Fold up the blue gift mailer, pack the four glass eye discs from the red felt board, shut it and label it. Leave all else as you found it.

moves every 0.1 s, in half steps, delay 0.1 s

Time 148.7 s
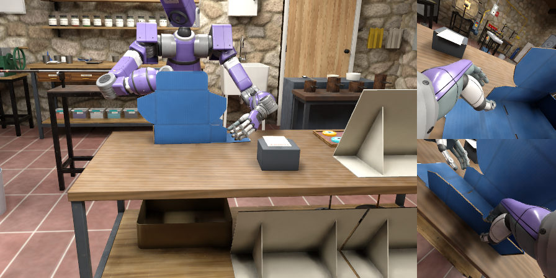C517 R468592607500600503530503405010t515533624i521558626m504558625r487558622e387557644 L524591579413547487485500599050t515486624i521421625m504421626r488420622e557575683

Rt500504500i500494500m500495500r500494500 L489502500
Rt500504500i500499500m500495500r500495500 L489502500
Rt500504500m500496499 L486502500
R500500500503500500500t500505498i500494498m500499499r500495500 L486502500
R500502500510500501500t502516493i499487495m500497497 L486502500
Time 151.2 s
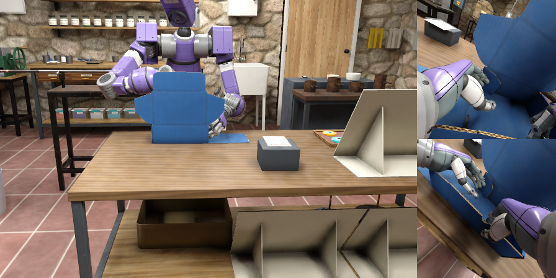C517 R468592607499599511529511405000t516539624i522553626m504549623r488545621e388557643 L498592587417548470466500594050t515486624i521421626m504420625r488420622e545586697

L593494534499518501500i500500499
L590500537499518501500m500501500
Rt501528487i497480490m500497499 L586504539500516500500
L575506544500516500500
L555506550500514500500
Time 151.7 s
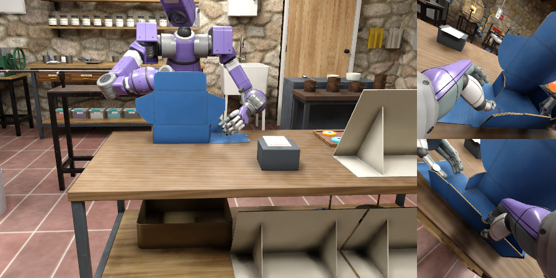C517 R468592607499599511530511405000t516539624i522553626m504549624r488545621e389557643 L521591598414547483480500598050t515486624i521421625m504421625r488420622e563577705

L525508562
L494506565
L456506541
L433504510
L449502497
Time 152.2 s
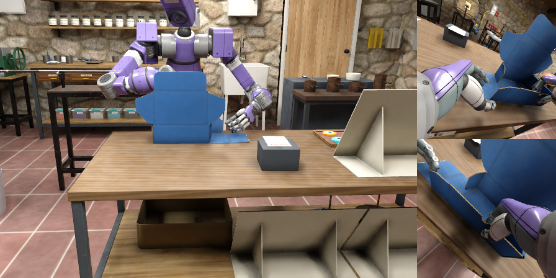C517 R468592607499599511530511405000t516539624i521553626m504549624r488545621e389557643 L520592611413548487485500599050t515486624i521421625m504421625r488420622e564577715

L480500497
hold
hold
Rr501500500 L502502470501502501500
L503502443500506500500
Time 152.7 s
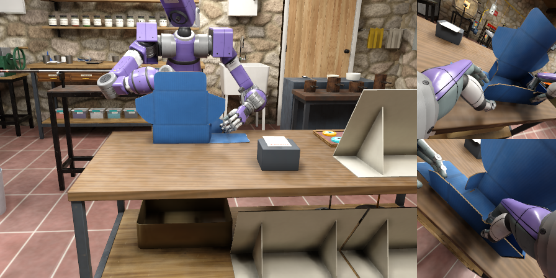C517 R468592607499599511530511405000t516539624i521553626m504549624r488545621e389557643 L516593610413547487485500599050t515486624i521421625m504421625r488420622e563578713

L498500432500506500500
L489500438500504500500
L478500446
L466500452500498500500
L452500463500500500500
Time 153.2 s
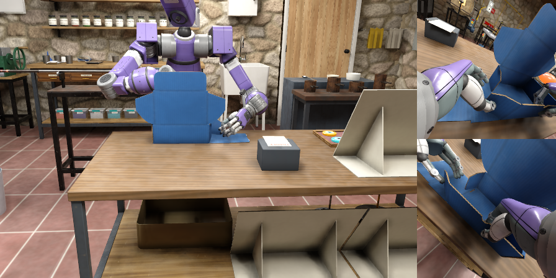C517 R468592607499599511530511405000t516539624i521553626m504549624r489546621e389557643 L513593594412547490489500599052t515487624i521421625m504421625r488420622e558579696

L441500480500504500500t501498500
L436502498500508500500
L436502512499514499500
L443500528499518499500
L452500536500520500500
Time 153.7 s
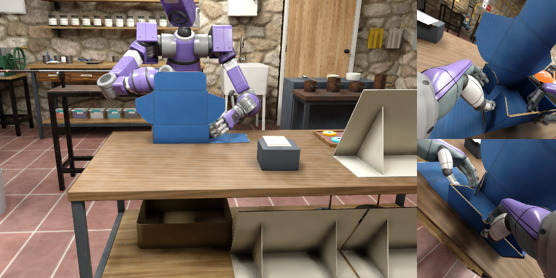C517 R468592607499599511530511405000t516539624i521553626m504549624r489546621e389557643 L498593593412547497497501600049t515485624i521421625m504421625r488420622e553581692

L470502527501514501500
L487502513t501502501
hold
Lt501505501
hold
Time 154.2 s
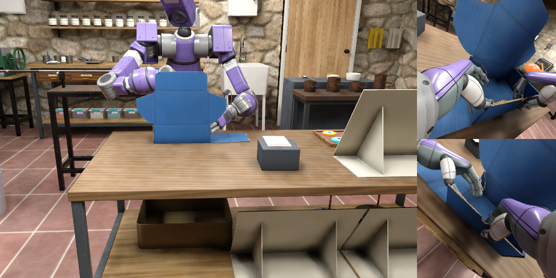C517 R468592608499599512530511405000t516539624i521552625m504549624r489546621e389557643 L493592598412547505505500600047t514482625i521421625m504421625r488420622e553581692

Lt502506500
L504502499t502507499m500499500
L533500496t502514499i500494500m501492500r500494500
L565496495t502521498i500488500m501485499r500488500
L588490495497498500500t501527497i500485500m501479499r500484499
R499508499 L593484495494498500500t500527496i500486500m500486500r500486499
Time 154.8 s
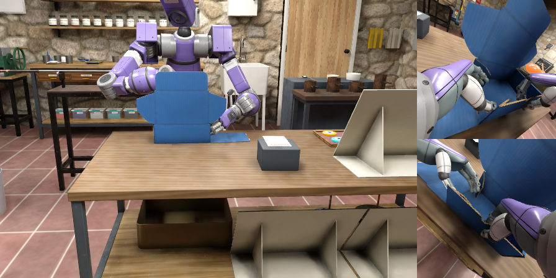C517 R468592608499599511530511405000t516539624i521552625m504549624r489546621e389557643 L501592597412547504505500600069t517495624i521412625m505410625r488412622e557578693

R500494494 L593478495491498503500t499517497i500491500m499494500
R500476489 L595474493487496504500t498498501
R503462483e504478482 L595478493486496503500t499491503
R502458482 L595484491487496504500t499491503
R502460479 L595494482487498504500
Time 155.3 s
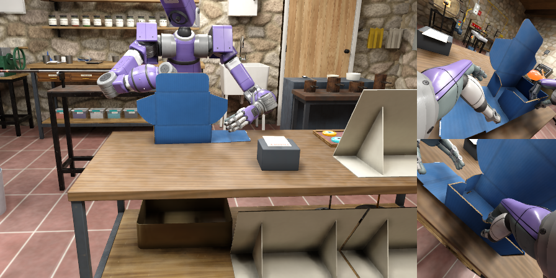C517 R468587605499599512530512405000t516539624i521553625m504550624r488547622e390553640 L526586596411545497502510599094t515509623i521400625m504400625r488401621e564575694

R503464477 L589506474487498504500
R502476484 L585514469487496504500t500499500
L575524474489496503500
Rt502526487m501494497r500496498 L555542485493498501500
L533556496
